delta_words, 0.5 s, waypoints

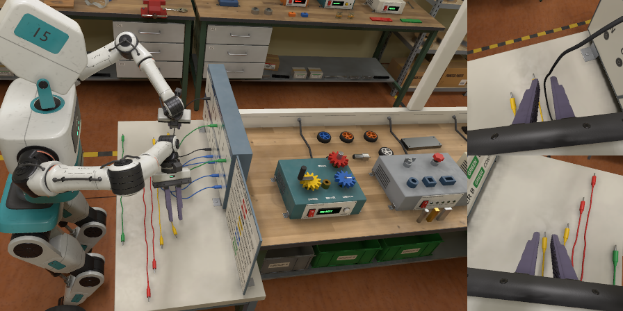R -53 1125 849, 18 83 -53, -95 2 -30, 22. L -107 1115 1329, -2 83 56, 100 -2 7, 22. Base. Camera 1204, 9 68 72, 99 -13 0

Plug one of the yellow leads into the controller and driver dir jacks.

R left 2 down 7 near 3 tipnear 1 cw 6 tipleft 1 L left 28 down 18 away 14 tipaway 1 ccw 6 tipleft 1
